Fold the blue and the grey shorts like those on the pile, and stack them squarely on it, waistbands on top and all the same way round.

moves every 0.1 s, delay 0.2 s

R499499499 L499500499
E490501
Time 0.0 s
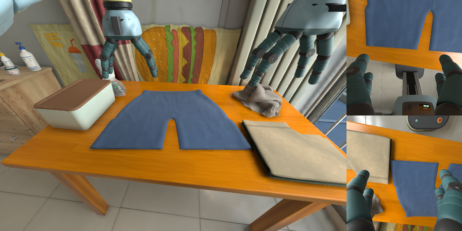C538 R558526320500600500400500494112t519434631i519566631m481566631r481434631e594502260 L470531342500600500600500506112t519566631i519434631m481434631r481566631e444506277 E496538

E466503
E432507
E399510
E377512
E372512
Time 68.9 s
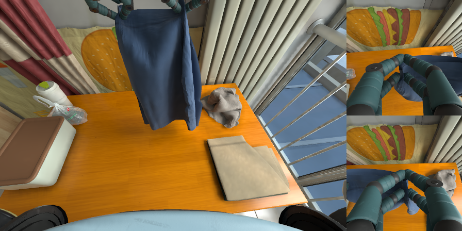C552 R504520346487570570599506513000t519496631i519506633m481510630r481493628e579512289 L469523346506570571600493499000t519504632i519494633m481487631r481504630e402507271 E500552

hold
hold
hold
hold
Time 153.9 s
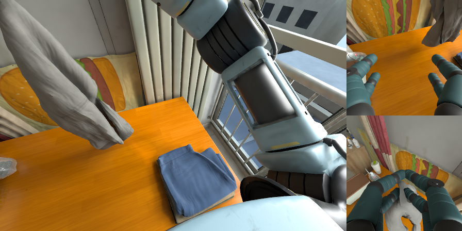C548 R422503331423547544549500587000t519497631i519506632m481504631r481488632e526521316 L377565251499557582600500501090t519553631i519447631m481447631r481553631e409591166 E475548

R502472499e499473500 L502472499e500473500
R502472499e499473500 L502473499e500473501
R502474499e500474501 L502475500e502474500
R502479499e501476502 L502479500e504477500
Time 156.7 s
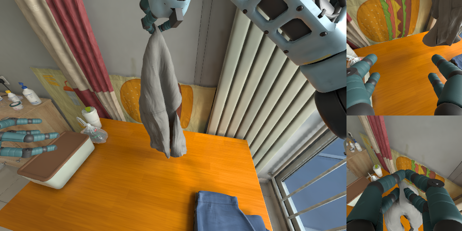C540 R488507356459546578589500546000t519497631i519506632m481504631r481488632e569525286 L407569313544557569585500447090t519553631i519447631m481447631r481553631e389594224 E508540

hold
hold
hold
hold
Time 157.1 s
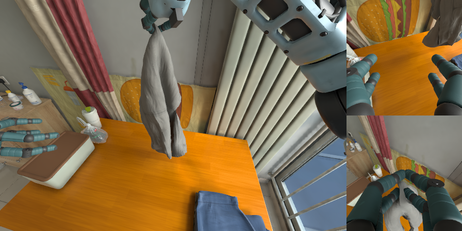C540 R488507356459546578589500546000t519497631i519506632m481504631r481488632e569525286 L407569313544557569585500447090t519553631i519447631m481447631r481553631e389594224 E508540

hold
hold
hold
hold
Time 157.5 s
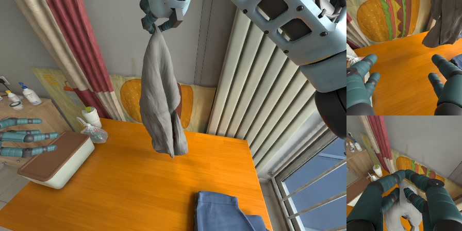C540 R488507356459546578589500546000t519497631i519506632m481504631r481488632e569525286 L407569313544557569585500447090t519553631i519447631m481447631r481553631e389594224 E508540

hold
hold
hold
hold
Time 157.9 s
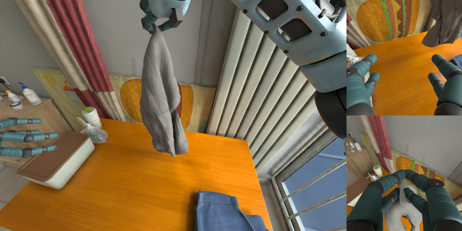C540 R488507356459546578589500546000t519497631i519506632m481504631r481488632e569525286 L407569313544557569585500447090t519553631i519447631m481447631r481553631e389594224 E508540

hold
hold
hold
hold
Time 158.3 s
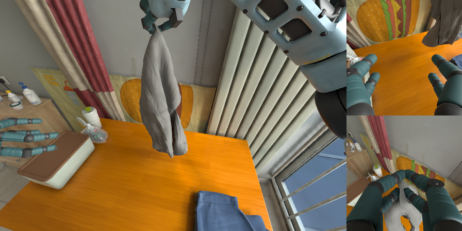C540 R488507356459546578589500546000t519497631i519506632m481504631r481488632e569525286 L407569313544557569585500447090t519553631i519447631m481447631r481553631e389594224 E508540

hold
hold
hold
hold
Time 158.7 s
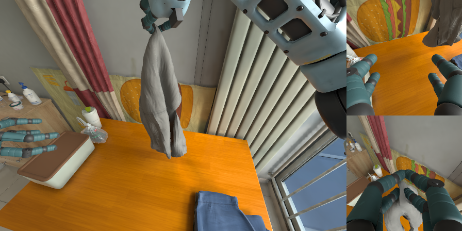C540 R488507356459546578589500546000t519497631i519506632m481504631r481488632e569525286 L407569313544557569585500447090t519553631i519447631m481447631r481553631e389594224 E508540

hold
hold
hold
hold
hold
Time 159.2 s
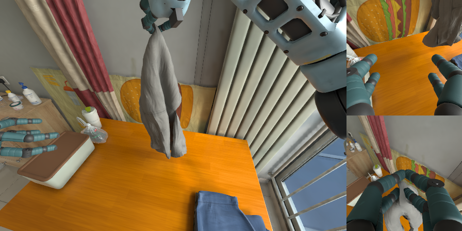C540 R488507356459546578589500546000t519497631i519506632m481504631r481488632e569525286 L407569313544557569585500447090t519553631i519447631m481447631r481553631e389594224 E508540

hold
hold
hold
hold
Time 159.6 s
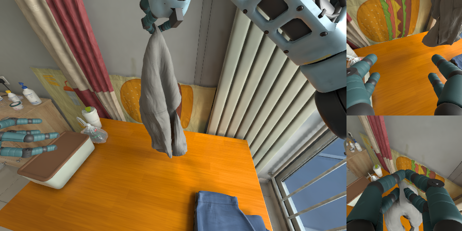C540 R488507356459546578589500546000t519497631i519506632m481504631r481488632e569525286 L407569313544557569585500447090t519553631i519447631m481447631r481553631e389594224 E508540

hold
hold
hold
hold
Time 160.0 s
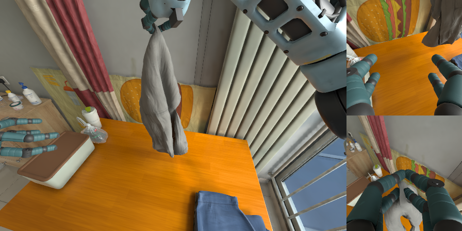C540 R488507356459546578589500546000t519497631i519506632m481504631r481488632e569525286 L407569313544557569585500447090t519553631i519447631m481447631r481553631e389594224 E508540

hold
hold
hold
hold
hold
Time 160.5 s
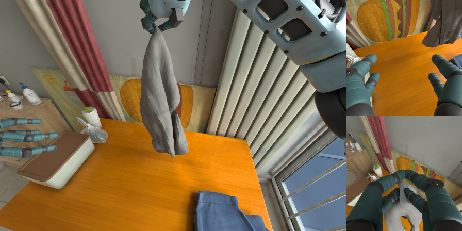C540 R488507356459546578589500546000t519497631i519506632m481504631r481488632e569525286 L407569313544557569585500447090t519553631i519447631m481447631r481553631e389594224 E508540

hold
hold
hold
hold
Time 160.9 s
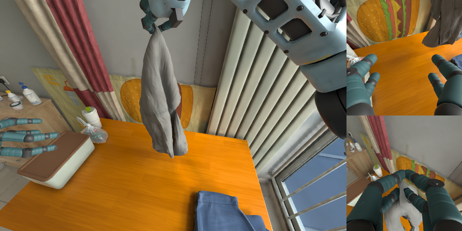C540 R488507356459546578589500546000t519497631i519506632m481504631r481488632e569525286 L407569313544557569585500447090t519553631i519447631m481447631r481553631e389594224 E508540

hold
hold
hold
hold
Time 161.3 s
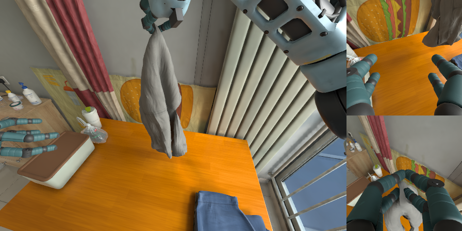C540 R488507356459546578589500546000t519497631i519506632m481504631r481488632e569525286 L407569313544557569585500447090t519553631i519447631m481447631r481553631e389594224 E508540

hold
hold
hold
hold
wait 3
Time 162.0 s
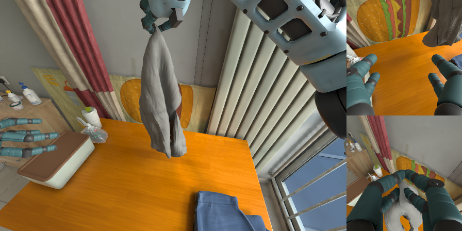C540 R488507356459546578589500546000t519497631i519506632m481504631r481488632e569525286 L407569313544557569585500447090t519553631i519447631m481447631r481553631e389594224 E508540

hold
hold
hold
hold
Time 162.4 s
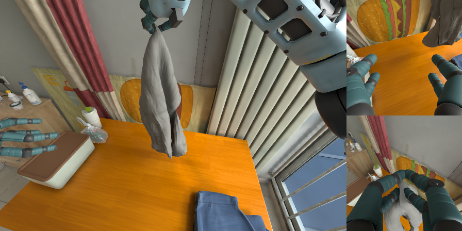C540 R488507356459546578589500546000t519497631i519506632m481504631r481488632e569525286 L407569313544557569585500447090t519553631i519447631m481447631r481553631e389594224 E508540

hold
hold
hold
hold
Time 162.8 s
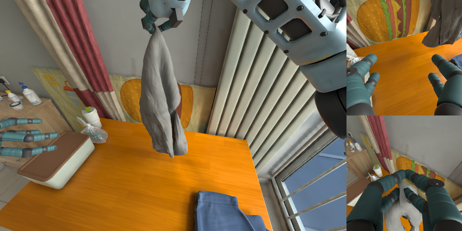C540 R488507356459546578589500546000t519497631i519506632m481504631r481488632e569525286 L407569313544557569585500447090t519553631i519447631m481447631r481553631e389594224 E508540

hold
hold
hold
hold
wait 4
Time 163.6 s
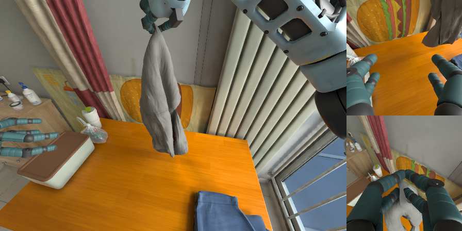C540 R488507356459546578589500546000t519497631i519506632m481504631r481488632e569525286 L407569313544557569585500447090t519553631i519447631m481447631r481553631e389594224 E508540

hold
hold
hold
hold
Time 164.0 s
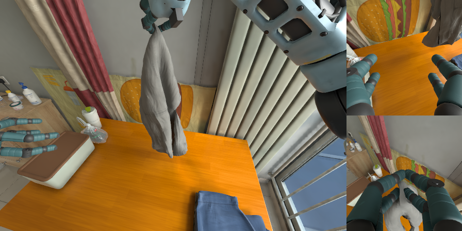C540 R488507356459546578589500546000t519497631i519506632m481504631r481488632e569525286 L407569313544557569585500447090t519553631i519447631m481447631r481553631e389594224 E508540

hold
hold
hold
hold
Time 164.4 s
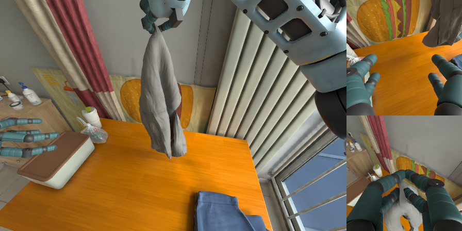C540 R488507356459546578589500546000t519497631i519506632m481504631r481488632e569525286 L407569313544557569585500447090t519553631i519447631m481447631r481553631e389594224 E508540

hold
hold
hold
hold
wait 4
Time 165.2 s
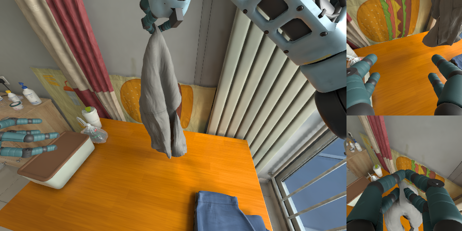C540 R488507356459546578589500546000t519497631i519506632m481504631r481488632e569525286 L407569313544557569585500447090t519553631i519447631m481447631r481553631e389594224 E508540

hold
hold
hold
hold
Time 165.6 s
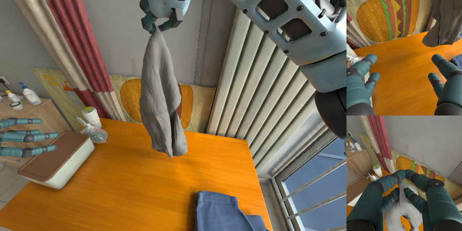C540 R488507356459546578589500546000t519497631i519506632m481504631r481488632e569525286 L407569313544557569585500447090t519553631i519447631m481447631r481553631e389594224 E508540

hold
hold
hold
hold
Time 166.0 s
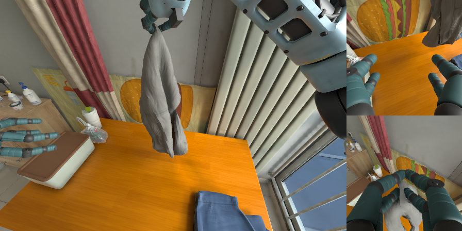C540 R488507356459546578589500546000t519497631i519506632m481504631r481488632e569525286 L407569313544557569585500447090t519553631i519447631m481447631r481553631e389594224 E508540

hold
hold
hold
hold
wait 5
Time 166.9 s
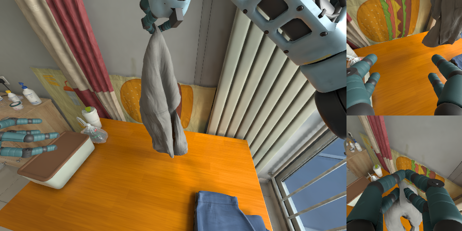C540 R488507356459546578589500546000t519497631i519506632m481504631r481488632e569525286 L407569313544557569585500447090t519553631i519447631m481447631r481553631e389594224 E508540

hold
hold
hold
hold
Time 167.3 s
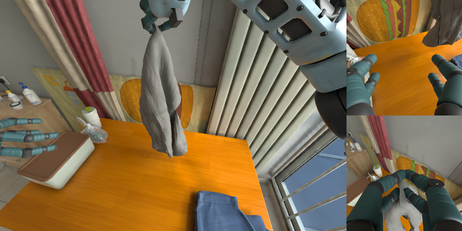C540 R488507356459546578589500546000t519497631i519506632m481504631r481488632e569525286 L407569313544557569585500447090t519553631i519447631m481447631r481553631e389594224 E508540

hold
hold
hold
hold
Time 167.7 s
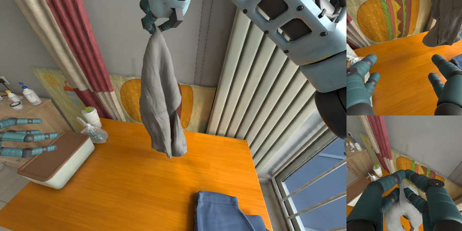C540 R488507356459546578589500546000t519497631i519506632m481504631r481488632e569525286 L407569313544557569585500447090t519553631i519447631m481447631r481553631e389594224 E508540

hold
hold
hold
hold
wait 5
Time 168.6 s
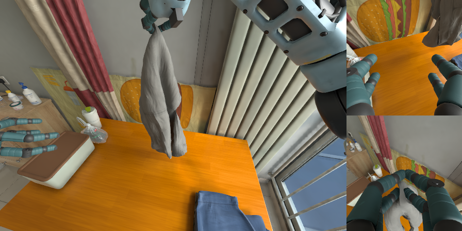C540 R488507356459546578589500546000t519497631i519506632m481504631r481488632e569525286 L407569313544557569585500447090t519553631i519447631m481447631r481553631e389594224 E508540

hold
hold
hold
hold
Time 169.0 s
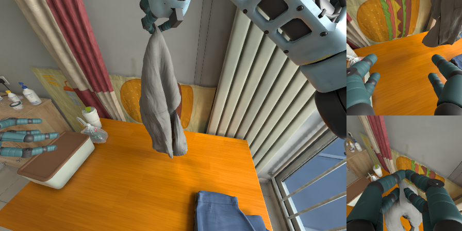C540 R488507356459546578589500546000t519497631i519506632m481504631r481488632e569525286 L407569313544557569585500447090t519553631i519447631m481447631r481553631e389594224 E508540

hold
hold
hold
hold
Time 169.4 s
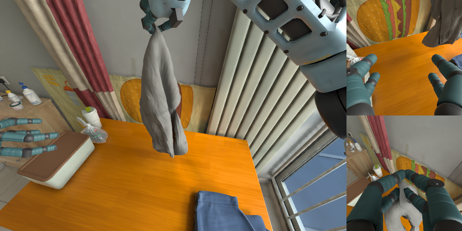C540 R488507356459546578589500546000t519497631i519506632m481504631r481488632e569525286 L407569313544557569585500447090t519553631i519447631m481447631r481553631e389594224 E508540

hold
hold
hold
hold
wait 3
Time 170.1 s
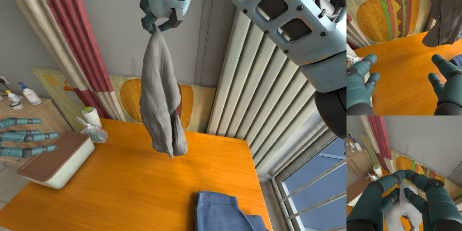C540 R488507356459546578589500546000t519497631i519506632m481504631r481488632e569525286 L407569313544557569585500447090t519553631i519447631m481447631r481553631e389594224 E508540

hold
hold
hold
hold
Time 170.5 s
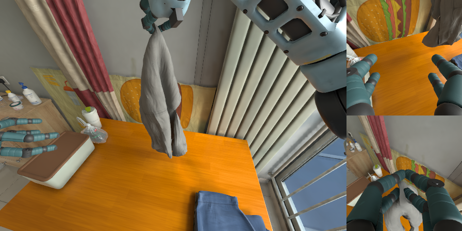C540 R488507356459546578589500546000t519497631i519506632m481504631r481488632e569525286 L407569313544557569585500447090t519553631i519447631m481447631r481553631e389594224 E508540

hold
hold
hold
hold
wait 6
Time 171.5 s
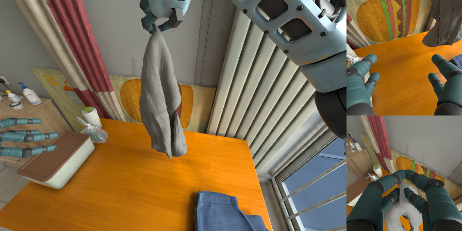C540 R488507356459546578589500546000t519497631i519506632m481504631r481488632e569525286 L407569313544557569585500447090t519553631i519447631m481447631r481553631e389594224 E508540

hold
hold
hold
hold
